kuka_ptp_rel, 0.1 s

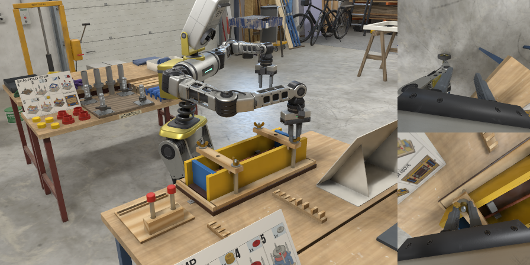R joints 80 20 -76 66 -104 95 94, 555 -117 973, 1 0 -100, -76 -65 -1, 20. L joints 85 102 -78 130 -84 95 110, 268 399 1031, 0 0 -100, 99 -15 0, 50. Torso joints 451. Base. Camera 857 -1526 1604, -43 81 -39, 89 45 -5

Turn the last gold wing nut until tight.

R: PTP_REL {A1 -0.03, A2 0.01, A3 0.06, A4 -0.04, A5 0.05, A6 0.00, A7 0.26}
R: GRIP(35.3)
